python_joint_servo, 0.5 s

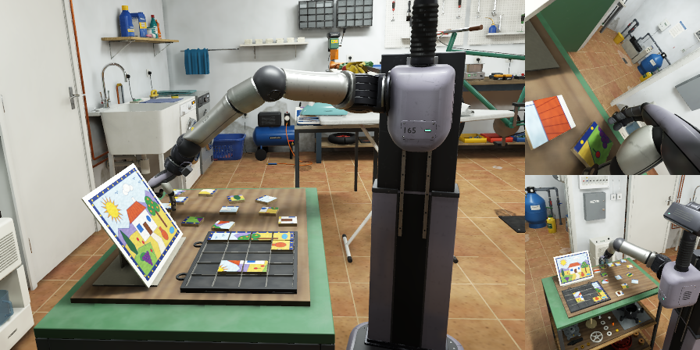R joints 108 41 -54 71 -82 25 116, 315 -687 845, 0 0 -100, 40 -92 0, 63, tips 13 1 105, 20 77 106, 6 77 106, -8 34 55. Torso joints 770. Base. Camera 1337 -6 1266, -91 -32 -27, -33 94 -4
arm.servo_j([1.886, 0.711, -0.942, 1.243, -1.432, 0.439, 2.032])
arm.gripper.move(0.063)
arm.move_thumb(0.013, 0.001, 0.105)
arm.move_index(0.020, 0.077, 0.106)
arm.move_middle(0.006, 0.077, 0.106)
arm.move_ring(-0.008, 0.034, 0.055)
torso.move(0.770)
base.move(0.000, 0.000, 0.000)

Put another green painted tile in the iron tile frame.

arm.servo_j([1.857, 0.726, -0.912, 1.221, -1.418, 0.426, 2.021])
arm.gripper.move(0.064)
